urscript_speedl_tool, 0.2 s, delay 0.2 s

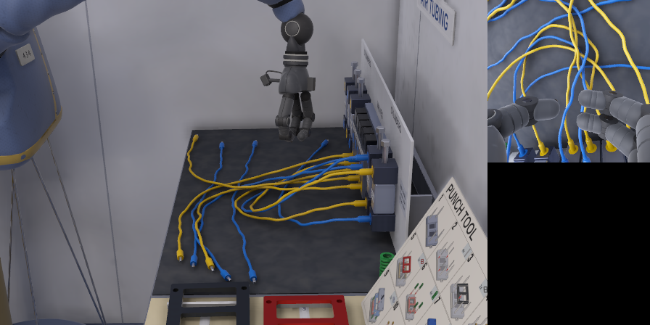R 97 671 1660, -6 97 -25, 42 25 87, 20, tips 0 -22 159, 15 20 160, -15 21 160. Base. Camera 821, -1 40 92, 100 3 0

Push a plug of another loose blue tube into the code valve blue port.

speedl(in_tool([-0.043, -0.168, 0.050, -0.14, 0.16, 0.67]), a=5)
rq_move(220)
set_thumb([0.000, 0.000, 0.000])
set_index([0.000, 0.000, 0.000])
set_middle([0.000, 0.000, 0.000])
set_base([0.000, 0.000, 0.00])
